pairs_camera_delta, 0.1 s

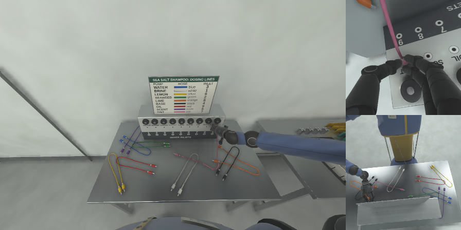R 351 108 923, 3 -9 100, -94 -34 0, 1, tips 0 -14 176, 15 12 177, -15 8 176. Base. Camera 1749, -1 -73 -68

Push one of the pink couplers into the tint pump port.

position x=+0 y=-5 z=+6 rotation rx=+0.5 ry=+0.0 rz=+0.1 grip=-1 thumb thumb_x=+0 thumb_y=+3 thumb_z=-1 index index_x=+0 index_y=-3 index_z=+0 middle middle_x=+0 middle_y=+0 middle_z=+0 | base forward=+0 left=+0 turn_left=+0.0
